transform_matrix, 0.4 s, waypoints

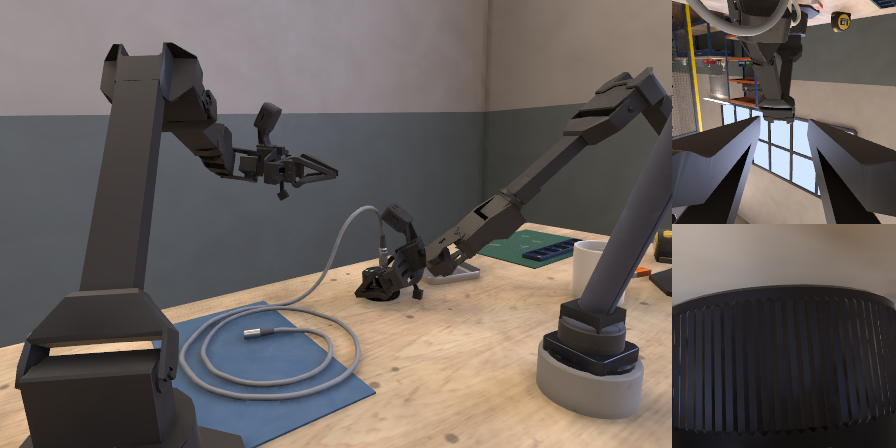R 386 67 15, 68 55 -48, -63 78 1, 62. L 421 114 231, -55 -83 -12, 83 -56 6, 26. Camera -258 422 294, 89 -41 -21, -43 -90 -4
right matrix: -0.379 -0.630 0.677 0.386 -0.300 0.776 0.555 0.067 -0.875 0.007 -0.484 0.015; gripper: 0.062
left matrix: 0.113 0.829 -0.548 0.421 0.067 -0.557 -0.828 0.114 -0.991 0.057 -0.118 0.231; gripper: 0.026

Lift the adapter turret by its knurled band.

right matrix: -0.336 -0.694 0.636 0.333 -0.333 0.720 0.609 0.050 -0.881 -0.007 -0.473 0.028; gripper: 0.058
left matrix: 0.118 0.821 -0.558 0.407 0.067 -0.567 -0.821 0.089 -0.991 0.059 -0.122 0.223
